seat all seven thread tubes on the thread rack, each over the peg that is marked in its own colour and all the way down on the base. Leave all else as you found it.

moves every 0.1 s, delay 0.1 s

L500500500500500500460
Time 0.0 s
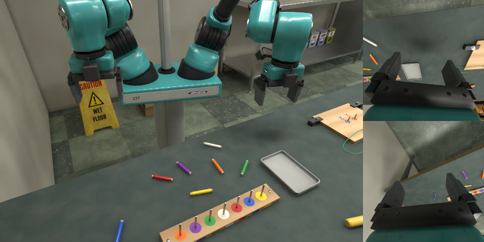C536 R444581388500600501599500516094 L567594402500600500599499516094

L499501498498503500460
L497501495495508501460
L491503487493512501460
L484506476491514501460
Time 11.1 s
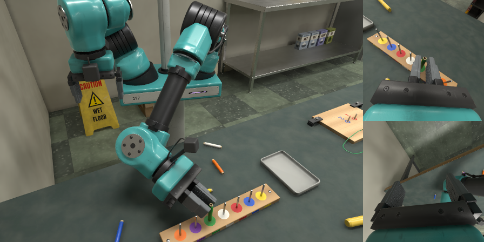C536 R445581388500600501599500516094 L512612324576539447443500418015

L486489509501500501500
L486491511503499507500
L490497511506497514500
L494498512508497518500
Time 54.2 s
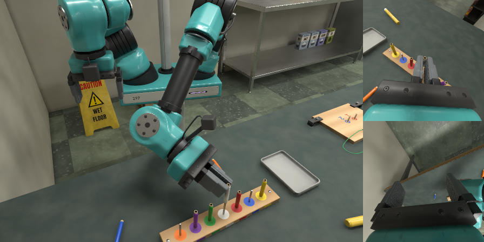C536 R445581388500600501599500516094 L520602328576539448443500418008

L500503500
hold
hold
hold
L500508500
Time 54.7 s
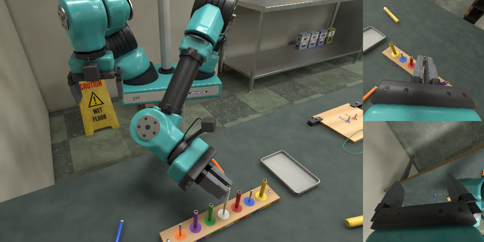C536 R445581388500600501599500516094 L520603328576539448443500418008

L500516500
L500518500
L500516500
L500513500
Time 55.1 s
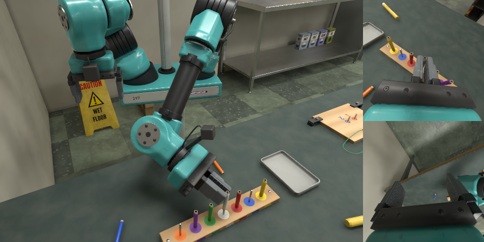C536 R445581388500600501599500516094 L520608328576539448443500418008

L500508500
hold
hold
L500501500500500500510
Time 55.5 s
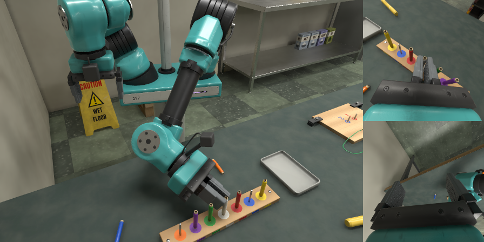C536 R445581388500600501599500516094 L520612328576539448443500418008

L500501500500500500507
hold
hold
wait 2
L493494505
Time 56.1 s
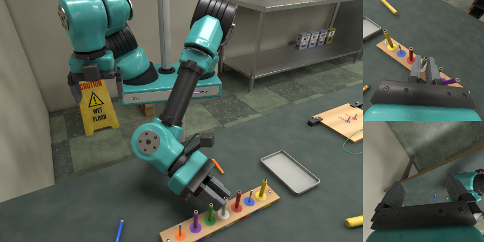C536 R445581388500600501599500516094 L520612328576539448443500418015

L488487510
L495478513
L509472514
L519465518
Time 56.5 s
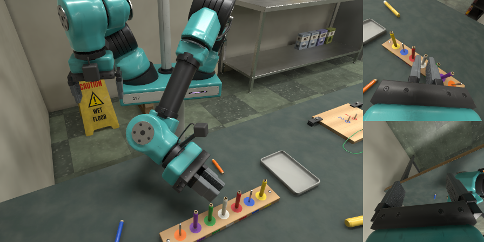C536 R444581388500600501599500516094 L517606332576539448443500418015

R500501498499500500460 L524462522501499500500
R504504490496502500460 L528463525
R507507480493504499460 L531466526501498500540
R511511469492504499460 L535471527501497500540
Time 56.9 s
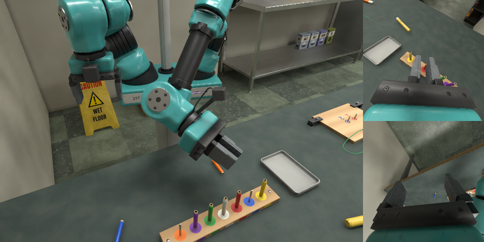C536 R445581386500600498599500515083 L527590341576539448444501417015

R513514461492504499460 L537476528502496501540
R515517457493503499462 L542481529502495501540
R515516456494503499500 L542484529502495500540
R515516457494503500500 L543489528502495500540
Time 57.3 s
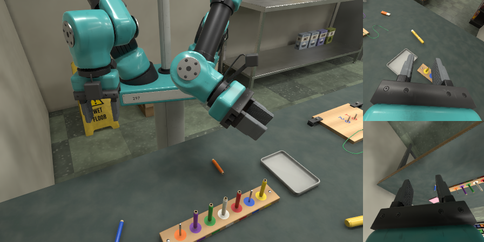C536 R450587370500599487600501509047 L545579352578541453448502415046

R514517457494503500500 L544491529502494500539
R514518457494502499500 L545494530503494500500
R514518458494502499500 L543497530503494501500
R515519458494503500500 L545498531502493501500
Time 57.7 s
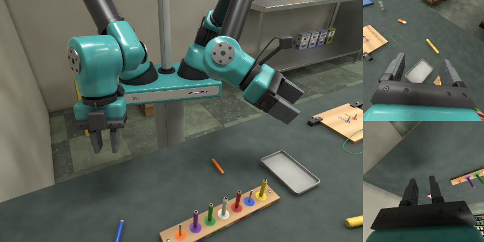C536 R456596348500598478600501505027 L567575366582543462456505410087

R514520458494503500500 L544499531503493500500
R513521459494503499500 L542501532503493500500
R513522461493503499500 L542502533503493501500
R511522468492503499500 L541503533503492501500
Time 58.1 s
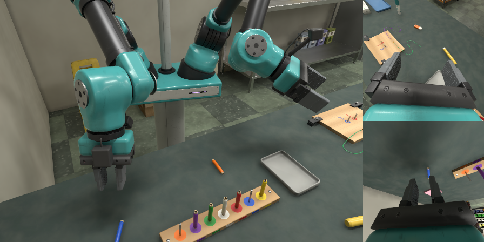C536 R461605330499595470600501500027 L587575379585544472465509407094

R508521476493503499500 L541504535503492501500
R504514487495502499500 L539504536503492500500
R502508495496502500500 L538504536503492500500
R500504499498501500500 L531504531502493501500
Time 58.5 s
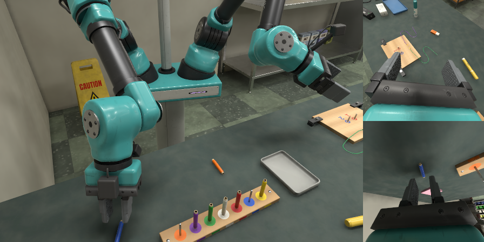C536 R464613321499593462600500496027 L605577394587546485477513404094

L523504524502495501500
L513502514
hold
hold
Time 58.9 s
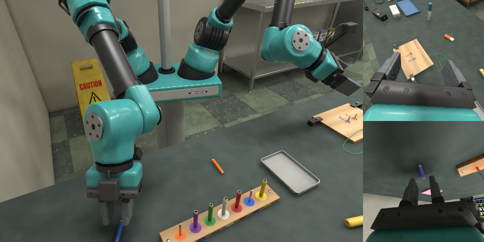C536 R464613321498592461600500495027 L614578403588547491482515403094

hold
R499510502
R498519503
R498519502
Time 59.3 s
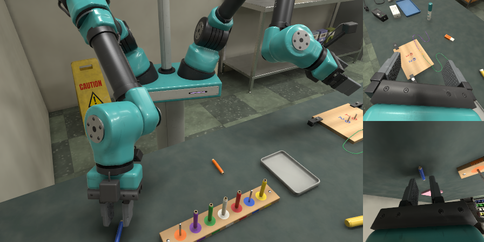C536 R464618322498592461600500495027 L614578402588547491482515403094

R499514501
R500510500
R500506500
R500503500
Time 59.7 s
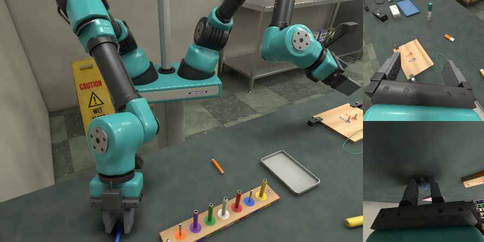C536 R463622322498592461600500495027 L614578402588547491482515403094

hold
hold
R500502500500499500473
hold
R500502500500500500500
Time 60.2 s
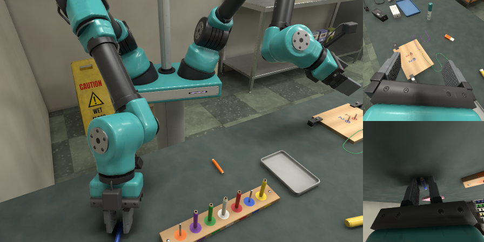C536 R463622322498592461600500496018 L614578402588547491482515403094

hold
hold
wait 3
R500495500
R500488500500501499500
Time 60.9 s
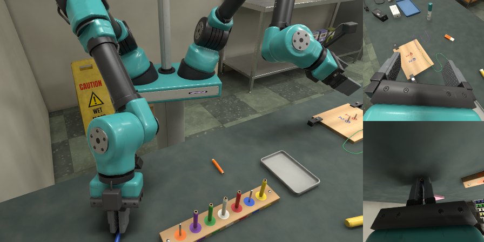C536 R463622322498592461600500496007 L614578402588547491482515403094

R501484500503505495500
R503484501506510490500
R506483502507512488500
R509484503507512488500
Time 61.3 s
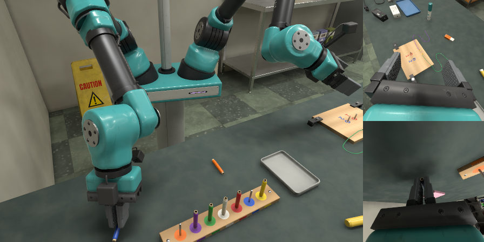C536 R464616322503593465599492488007 L614578402588547491482515403094

R511485503507512487500
R513485504507513487500
R514486505507513488500
R516487506507512488500
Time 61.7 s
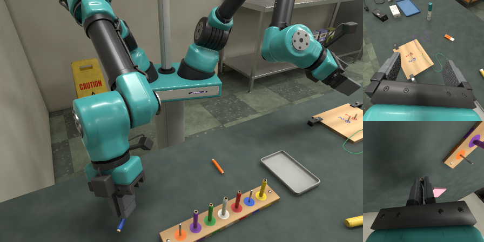C536 R469609323516595472591475468007 L614578402588547491482515403094

R517489506507512488500
R520489507507512487500
R521489508507512487500
R521490508507512488500
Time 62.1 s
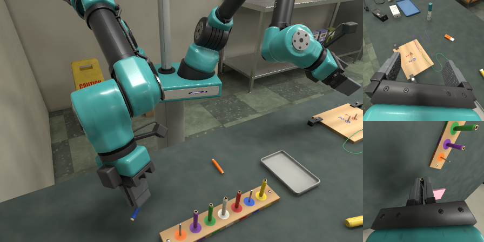C536 R477604326529593477577463448007 L614578402588547491482515403094

R523490508507512487500
R523491509507512487500
R523492509507512488500
R524493509507512488500
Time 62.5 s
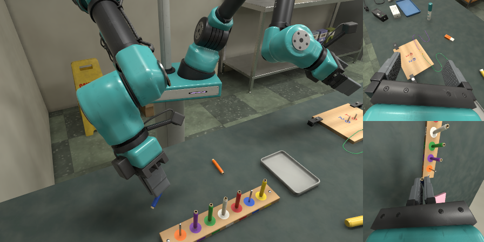C536 R488599330544587479555455430007 L614578402588547491482515403094

R525493509507512487500
R524493509507512487500
R524494509507512487500
R524496509507512487500
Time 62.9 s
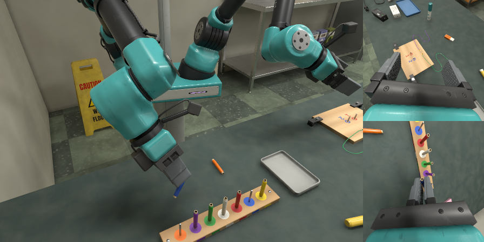C536 R499596333556580478532454417007 L614578402588547491482515403094

R524497509506512488500
R523497509506512488500
R522497509507512487500
R520499508507512487500
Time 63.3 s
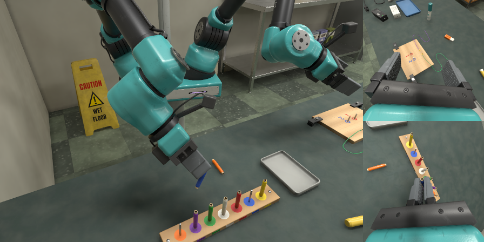C536 R510595336566570473506458409007 L614578402588547491482515403094

R520500507507512487500
R519500507507512487500
R517501506507512488500
R515502506507512488500
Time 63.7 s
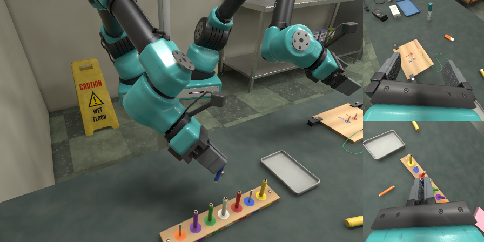C536 R519594339573559466481469407007 L614578402588547491482515403094

R513503506507512487500
R511503504506512487500
R509504503506512488500
R507505503507511488500
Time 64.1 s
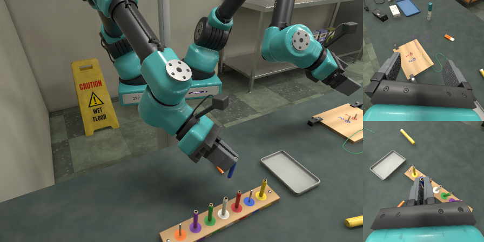C536 R524596341576548456459483410007 L614578402588547491482515403094

R504506502506510489500
R501505501505508491500
R500503500503505494500
R500502499502503496500
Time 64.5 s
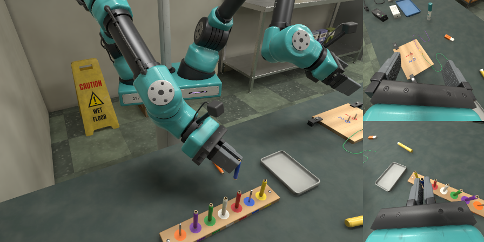C536 R526598342576541449446496416007 L614578402588547491482515403094

R500501500501502498500
hold
R500500500500500499500
hold
